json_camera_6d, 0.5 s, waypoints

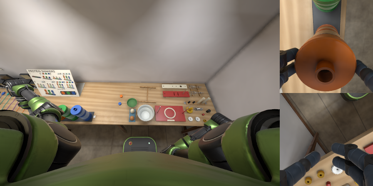R 519 302 703, 0 50 87, -88 -42 24, 16, tips 0 -17 145, 12 16 147, -12 16 147. L -770 124 744, 0 50 87, -11 86 -50, 76, tips 0 46 145, 12 -47 147, -12 -47 147. Base. Camera 924, 0 -51 -86
{"right": {"position": [0.519, 0.302, 0.703], "rotation": [-0.478, 0.759, -0.441, -0.878, -0.416, 0.236], "gripper": 0.016, "thumb": [0.000, -0.017, 0.145], "index": [0.012, 0.016, 0.147], "middle": [-0.012, 0.016, 0.147]}, "left": {"position": [-0.770, 0.124, 0.744], "rotation": [0.994, 0.097, -0.056, -0.112, 0.861, -0.496], "gripper": 0.076, "thumb": [0.000, 0.046, 0.145], "index": [0.012, -0.047, 0.147], "middle": [-0.012, -0.047, 0.147]}, "base": [0.000, 0.000, 0.000]}

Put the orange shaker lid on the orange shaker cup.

{"right": {"position": [0.519, 0.301, 0.703], "rotation": [-0.478, 0.759, -0.442, -0.878, -0.416, 0.236], "gripper": 0.016, "thumb": [0.000, -0.018, 0.146], "index": [0.012, 0.016, 0.147], "middle": [-0.012, 0.016, 0.147]}, "left": {"position": [-0.771, 0.127, 0.746], "rotation": [0.994, 0.093, -0.051, -0.105, 0.861, -0.497], "gripper": 0.061, "thumb": [0.000, 0.029, 0.144], "index": [0.012, -0.031, 0.146], "middle": [-0.012, -0.033, 0.146]}, "base": [0.000, 0.000, 0.000]}
